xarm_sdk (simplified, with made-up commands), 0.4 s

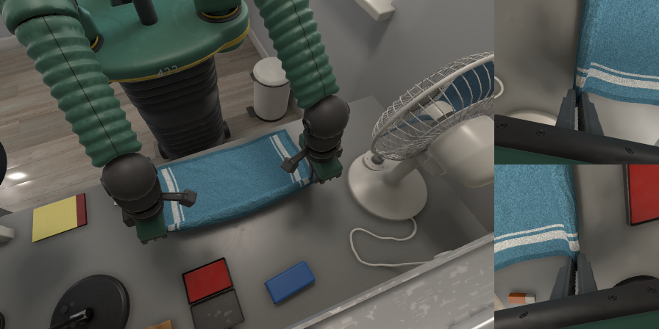R 565 -145 72, 0 -17 -98, 100 -4 0, 7. L 583 267 70, 1 17 -99, -100 4 0, 7. Base. Camera 780 10 655, -45 16 -88, 37 93 -2
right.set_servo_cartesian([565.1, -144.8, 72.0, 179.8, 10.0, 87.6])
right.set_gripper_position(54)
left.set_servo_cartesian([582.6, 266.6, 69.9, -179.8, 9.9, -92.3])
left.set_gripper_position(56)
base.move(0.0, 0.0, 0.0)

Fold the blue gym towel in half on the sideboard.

right.set_servo_cartesian([487.0, -142.9, 96.0, 180.2, 10.0, 87.7])
right.set_gripper_position(37)
left.set_servo_cartesian([507.1, 267.6, 92.9, -180.2, 9.9, -92.3])
left.set_gripper_position(43)
base.move(0.0, 0.1, 0.0)
